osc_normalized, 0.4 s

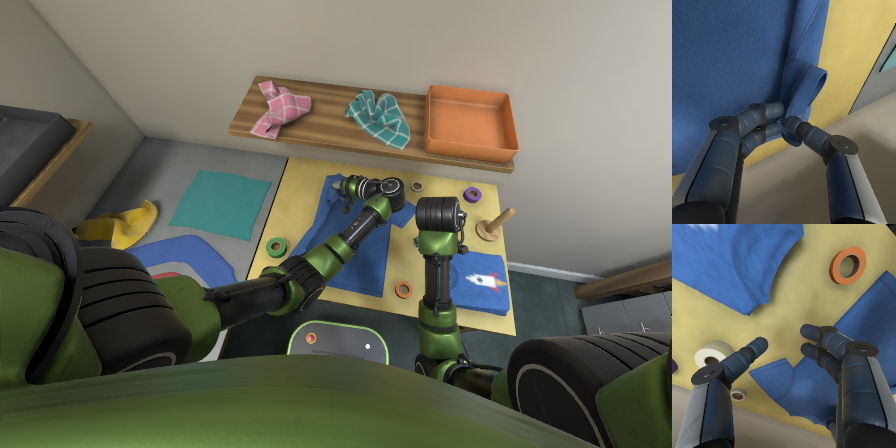R 419 -225 121, 0 0 -100, -57 82 0, 35, tips 0 -26 145, 12 26 146, -12 26 146. L 593 56 59, 35 39 -85, 19 86 48, 0, tips 0 6 141, 12 -8 144, -12 -7 144. Base. Camera 96 7 801, 45 6 -89, 13 -99 0

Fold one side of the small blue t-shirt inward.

[0.000, 0.000, 0.000, 0.000, 0.000, 0.000, 0.44, 0.000, 0.000, 0.000, 0.000, 0.000, 0.000, 0.000, 0.000, 0.000, -0.006, -0.029, -0.036, 0.022, 0.040, 0.022, 1.00, 0.000, 0.000, 0.000, 0.000, 0.000, 0.000, 0.000, 0.000, 0.000, 0.000, 0.000, 0.000]
